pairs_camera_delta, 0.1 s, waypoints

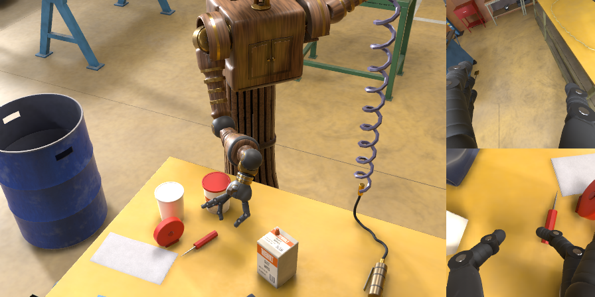R 23 256 1832, -33 93 13, -87 -36 35, 44, tips 0 -31 145, 23 103 129, 0 30 147, -23 100 132. L 878 -535 1847, 80 60 0, -56 74 -36, 126, tips 0 76 145, 23 -74 147, 0 -74 147, -23 -74 147. Camera 1493, -4 -78 -63

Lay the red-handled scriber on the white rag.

R: position x=-64 y=+27 z=+53 rotation rx=+0.8 ry=+12.2 rz=+10.2 thumb thumb_x=+0 thumb_y=+0 thumb_z=+0 index index_x=+0 index_y=+0 index_z=+0 middle middle_x=+0 middle_y=+0 middle_z=+0 ring ring_x=+0 ring_y=+4 ring_z=-4 | L: position x=+0 y=+1 z=-1 rotation rx=+0.0 ry=+0.0 rz=-0.1
